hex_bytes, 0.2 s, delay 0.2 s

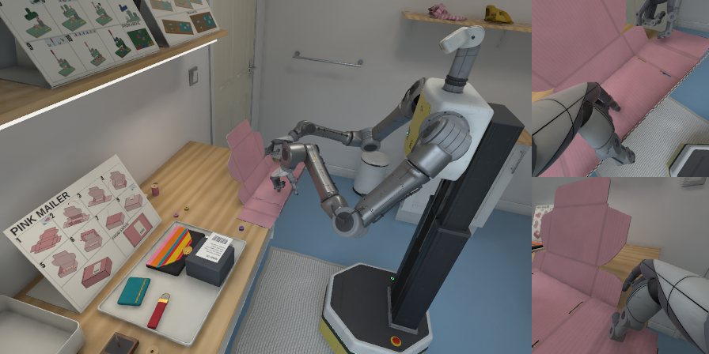R 104 827 1426, -20 80 -56, -98 -15 15, 29, tips 15 19 122, 16 82 124, 7 47 80, -11 44 71. L 152 816 1147, 37 93 -5, 75 -33 -57, 56, tips 10 0 134, 16 -98 138, 7 -47 80, -11 -44 71. Base. Camera 851, 4 55 83, 100 -7 0

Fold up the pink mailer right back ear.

8A87247DB88286569FB998008008008008008008008008008008008008077FD80080080080060D80080080080180D7FE800800800800800800800800800
